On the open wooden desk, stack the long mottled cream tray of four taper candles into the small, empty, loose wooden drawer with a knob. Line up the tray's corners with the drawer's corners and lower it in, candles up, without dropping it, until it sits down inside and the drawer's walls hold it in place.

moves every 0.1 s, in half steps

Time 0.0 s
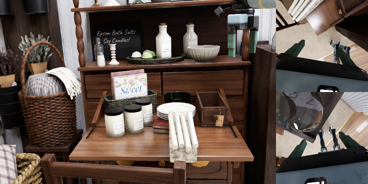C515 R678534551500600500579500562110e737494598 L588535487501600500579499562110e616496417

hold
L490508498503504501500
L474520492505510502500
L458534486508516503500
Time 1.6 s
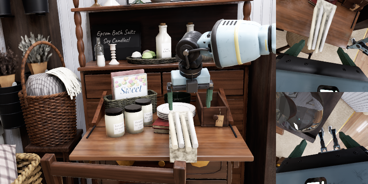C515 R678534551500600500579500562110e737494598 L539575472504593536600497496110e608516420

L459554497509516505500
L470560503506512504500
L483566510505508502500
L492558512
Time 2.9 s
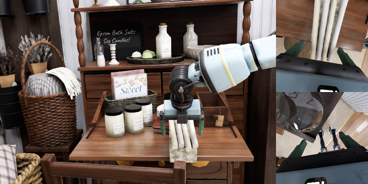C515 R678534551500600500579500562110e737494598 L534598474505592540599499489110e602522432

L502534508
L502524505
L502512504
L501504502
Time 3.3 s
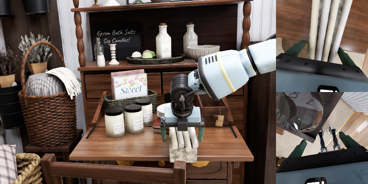C515 R678534551500600500579500562110e737494598 L535603475505592540599500489110e601524434

hold
L500500500498500501460
L500500500498500501460
L500500500500500500460
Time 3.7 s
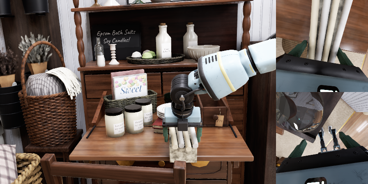C515 R678534551500600500579500562110e737494598 L535604475505592539599500489090e601524434

L500500500500500500460
L500500500500500500490
L500500500500500500490
L500500500500500500490
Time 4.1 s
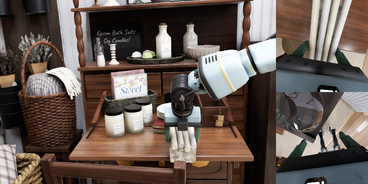C515 R678534551500600500579500562110e737494598 L535603475505592539599500489085e601524434

L500500500500500500490
hold
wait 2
L500488500
L500474500
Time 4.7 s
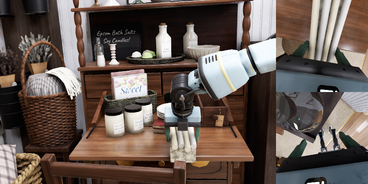C515 R678534551500600500579500562110e737494598 L535603474505592538599500489084e601524433

L499458503
L500444500502500499500
L501432497
L502424499500498500500
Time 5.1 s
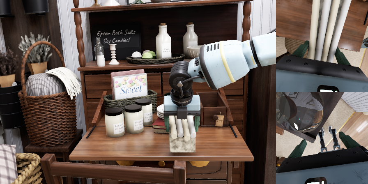C515 R678534551500600500579500562110e737494598 L535592474505592538599499488084e602520431

L504416505
L508412514500500500500
L520424535498500501500
L536442559496500500500
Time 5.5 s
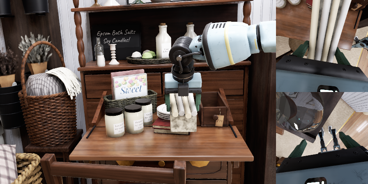C515 R678534551500600500579500562110e737494598 L537575478504593536599500489084e604513428

L546466578496500500500
L552486590496500500500
L556496593496502500500
L556498593498502501500
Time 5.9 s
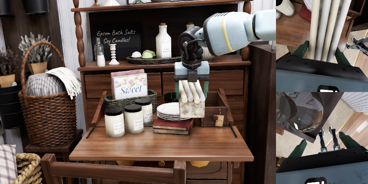C515 R678534551500600500579500562110e736494598 L548571497504595530599499489084e605507432

L556496593498500501500
L558496592496500500500
L556496593496502500500
L556498593496502500500
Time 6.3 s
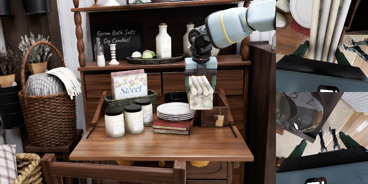C515 R678534551500600500579500562110e737494598 L560572517503597525599500489084e604500444

L556496593498500501500
L555496591498500501500
L552496584496500500500
L549498579
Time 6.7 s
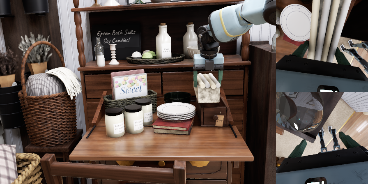C515 R678534551500600500579500562110e737494598 L571572536503598521599500489084e605495461

L543500570498502501500e499510551
L536502560498502501500e494524540
L527510545500500500500e493526527
L519516533e494522520
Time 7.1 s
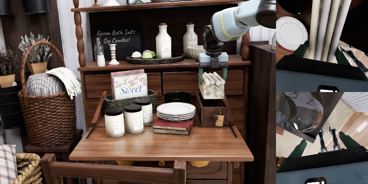C515 R678534551500600500579500562110e737494598 L579573550502598518599500489084e605498471

L509518516502500499500e494518511
L504516505
L500508500
hold
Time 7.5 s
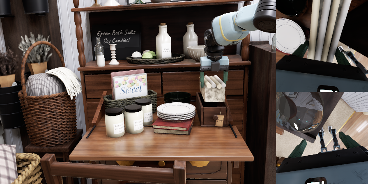C515 R678534551500600500579500562110e737494598 L580577552502598518599500489084e604501473

hold
hold
L500498500500500500500
L500502500498500501500e495510504
L500508500496500500500e494516507
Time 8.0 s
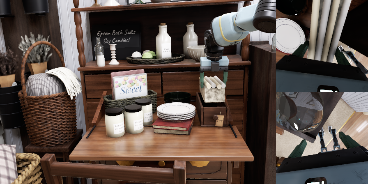C515 R678534551500600500579500562110e737494598 L580578552502599516599500489084e604502474

L498512501496500500500e496516511
L501520502497502499500e496516515
L502524504498502501500e495520509
L501526502496500502500e493526510
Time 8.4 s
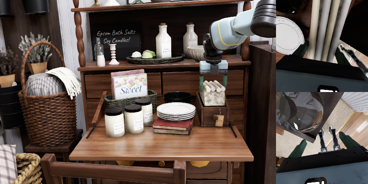C515 R678534551500600500579500562110e737494598 L580582552502599512599499488084e603506476

L501528502496498500500e495524513
L501526502497500499500e498516514
L501526502498500501500e499514516
L503526501496500502500
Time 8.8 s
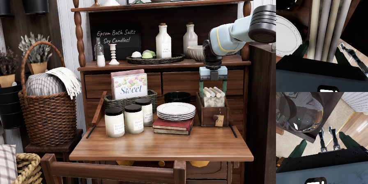C515 R678534551500600500579500562110e736494598 L580589553502600508599499489084e603510480

L502522504496500502500
L501518502498500501500
L500516500500500500500e495518504
L500510500500500500500e495520502
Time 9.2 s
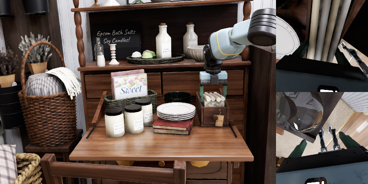C515 R678534551500600500579500562110e736495598 L580594553501600505599499489084e603513482

Re500496500 L501506502500500500500e497516503
Le499508503
Re503496501
Le498504501
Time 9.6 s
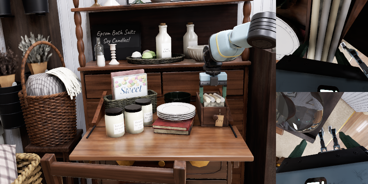C515 R678534551501600500579500562110e736495598 L580595553501600504599499489084e603514483

hold
hold
hold
L500496500
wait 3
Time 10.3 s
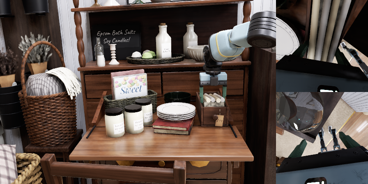C515 R678534551500600500579500562110e737494598 L580595553501600504599499489084e603514483

L500500500500500500517
hold
hold
hold
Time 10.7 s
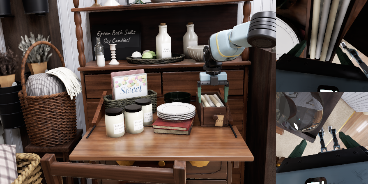C515 R678534551500600500579500562110e737494598 L580595553501600504599499489101e603514483

L500500500500500500509
L500486500
L501470497
L493458484
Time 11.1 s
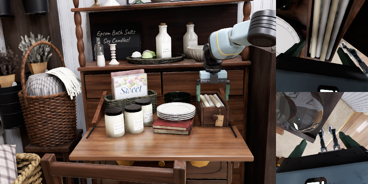C515 R678534551500600500579500562110e737494598 L580592553501600504599500489110e603512482

L482456464497500499500
L467472442496500500500
L455494426
L456506423496500500500
